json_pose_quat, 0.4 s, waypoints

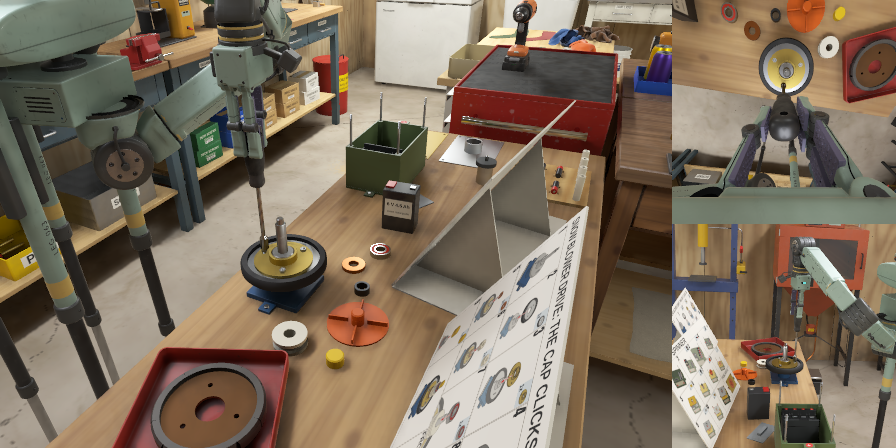R 568 -123 282, 0 -1 -100, -9 -100 1, 31. Base. Camera 856 -794 570, -20 83 -53, 98 22 -2
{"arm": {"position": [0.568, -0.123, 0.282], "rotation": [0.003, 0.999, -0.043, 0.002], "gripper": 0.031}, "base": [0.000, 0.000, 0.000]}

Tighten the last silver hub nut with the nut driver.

{"arm": {"position": [0.568, -0.126, 0.279], "rotation": [0.009, 0.865, -0.502, -0.001], "gripper": 0.022}}
